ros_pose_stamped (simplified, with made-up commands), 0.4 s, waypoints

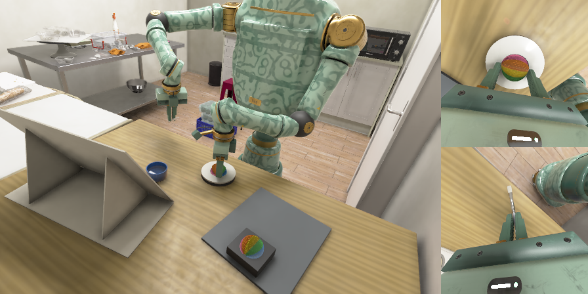R 398 -219 103, -7 -14 -99, -88 48 -1, 6. L 432 77 31, 1 1 -100, -81 -59 -1, 56. Base. Camera 967 501 554, -66 -53 -54, -66 75 7
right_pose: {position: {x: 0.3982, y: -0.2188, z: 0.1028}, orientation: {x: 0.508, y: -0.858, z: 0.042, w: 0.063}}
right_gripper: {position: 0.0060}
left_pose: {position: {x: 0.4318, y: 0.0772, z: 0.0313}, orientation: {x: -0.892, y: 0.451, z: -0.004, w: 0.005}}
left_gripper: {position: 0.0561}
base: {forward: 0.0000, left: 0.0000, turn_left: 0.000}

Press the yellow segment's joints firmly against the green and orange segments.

right_pose: {position: {x: 0.3984, y: -0.2187, z: 0.1028}, orientation: {x: 0.508, y: -0.858, z: 0.042, w: 0.063}}
right_gripper: {position: 0.0000}
left_pose: {position: {x: 0.4323, y: 0.0769, z: 0.0296}, orientation: {x: -0.892, y: 0.451, z: -0.004, w: 0.005}}
left_gripper: {position: 0.0651}
base: {forward: 0.0000, left: -0.0001, turn_left: 0.000}
